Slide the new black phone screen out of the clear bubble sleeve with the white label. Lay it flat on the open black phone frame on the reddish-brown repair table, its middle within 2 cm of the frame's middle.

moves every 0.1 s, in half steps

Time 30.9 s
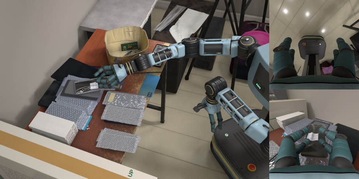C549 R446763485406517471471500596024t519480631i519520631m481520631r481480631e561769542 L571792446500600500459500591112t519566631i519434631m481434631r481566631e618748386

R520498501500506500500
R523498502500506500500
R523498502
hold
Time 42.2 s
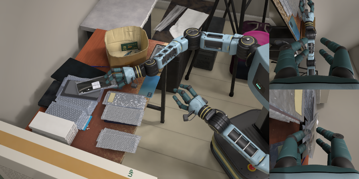C549 R455771489404512475489401497008t519488631i519512631m481512631r481487631e565766555 L536757457434500575500400500031t519523631i519477631m481477631r481523631e631783373

Rt500505500i500496500m500496500r500504500
Rt500505500i500495500m500496500r500504500
Rt500506499m500495500r500505500
Rt500502499i500493499m500494500
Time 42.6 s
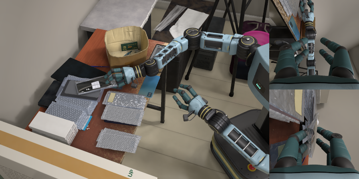C549 R455771489404512475489401497005t519491632i519512632m481511632r481490632e565766555 L536757457434500575500400500031t519523631i519477631m481477631r481523631e631783373

Ri500497499m500493499r500506500
Rm500497499r500507499
Rt500505498i500493497m500492497r500506497
Rt500510496i500485494m500485493r500513493
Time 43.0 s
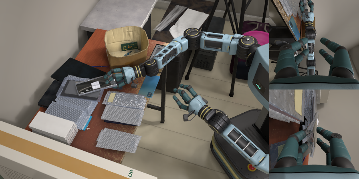C549 R455771489404512475489401497006t519490632i519512632m481511633r481491633e565766555 L536757457434500575500400500031t519523631i519477631m481477631r481523631e631783373

Rt500514494i500479490m500478489r500520489
Rt500516493i500476488m500475487r500522488
Rt500515493
hold
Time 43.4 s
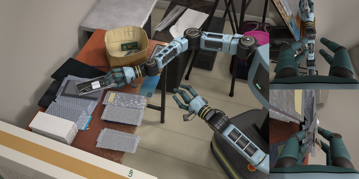C549 R455771489404511475489401497003t519492631i519511632m481510632r481491632e565766555 L536757457434500575501400500031t519523631i519477631m481477631r481523631e631783373

Rm500477488
hold
hold
hold
